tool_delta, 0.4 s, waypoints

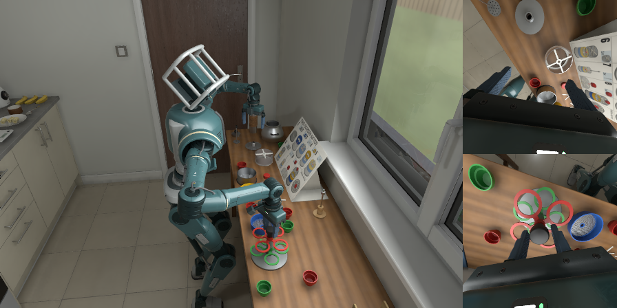R 128 913 897, 0 100 0, -57 0 82, 44. L 103 824 1644, 0 100 1, 83 1 -56, 110. Base. Camera 1057, -1 53 85, 100 3 0

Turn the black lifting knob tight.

R500500500500500393500 L500500500 B500500500
